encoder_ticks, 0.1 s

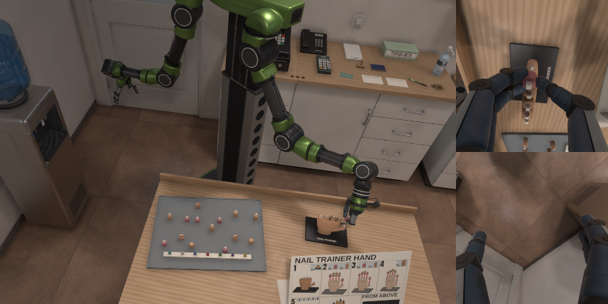R joints 59 12 79 -36 -111 -66, 248 -610 864, 0 0 -100, 100 0 0, 126, tips 0 -75 146, 12 74 147, -12 74 147. L joints 95 28 77 31 -85 125, 81 805 991, -4 -3 -100, 80 60 -5, 9, tips 0 12 143, 12 -14 146, -12 -13 146. Torso joints 735. Base. Camera 1063 1015 2182, -52 -48 -71, -72 69 6
2715,2183,2949,1640,790,1301,126,0,-75,146,12,74,147,-12,74,147,3129,2370,2923,2404,1085,3466,9,0,12,143,12,-14,146,-12,-13,146,735,0,0,2048

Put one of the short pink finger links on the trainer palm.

2715,2183,2949,1640,790,1301,126,0,-75,146,12,74,147,-12,74,147,3123,2379,2900,2392,1086,3469,0,0,-1,138,12,-2,141,-12,-3,142,735,0,0,2048
